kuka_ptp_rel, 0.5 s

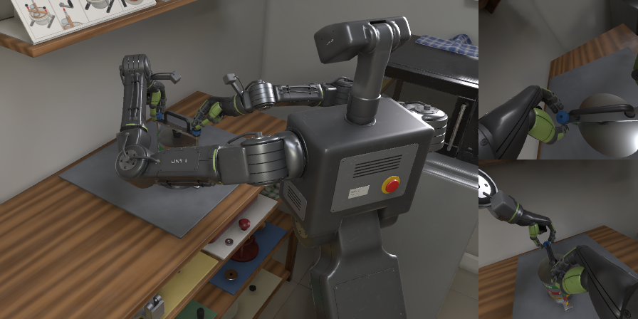R joints 80 -1 -81 100 33 -71 121, 434 243 234, 2 72 -70, 100 -2 1, 0, tips 16 41 124, 24 50 125, 6 48 123, -10 42 61, -21 41 55. L joints 60 49 -29 85 71 -86 -12, 566 331 218, 0 0 -100, -86 51 0, 31, tips 15 -24 124, 24 -70 125, 6 -69 125, -10 -40 66, -22 -40 59. Torso joints 442. Base. Camera -716 610 933, 76 -33 -56, -37 -93 5

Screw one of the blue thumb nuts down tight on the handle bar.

R: PTP_REL {A1 -0.01, A2 -0.03, A3 -0.01, A4 -0.10, A5 0.02, A6 0.05, A7 -0.04}
R: GRIP(0.5)
L: PTP_REL {A1 -1.19, A2 0.47, A3 -2.13, A4 8.71, A5 -14.43, A6 -1.54, A7 27.12}
L: GRIP(22.4)
L: SET_thumb({thumb_x -0.7, thumb_y -3.4, thumb_z 0.4})
L: SET_index({index_x 0.2, index_y 2.3, index_z 0.1})
L: SET_middle({middle_x 1.0, middle_y 4.8, middle_z 0.0})
L: SET_little({little_x 0.0, little_y 1.0, little_z 0.0})
